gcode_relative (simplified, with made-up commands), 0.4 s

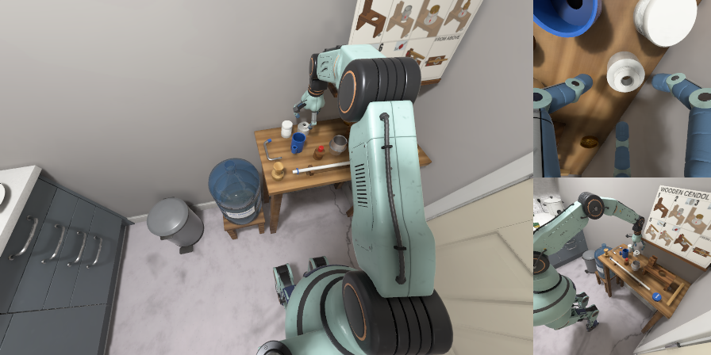R 645 -120 94, 13 -5 -99, 99 -6 13, 76, tips 0 -46 147, 40 23 147, -40 23 147. Base. Camera 40 196 685, 50 -10 -86, -20 -98 0

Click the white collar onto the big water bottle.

G91 G1 X9.7 Y3.6 Z-15.7 A0.8 B6.4 C0.0 S76.6
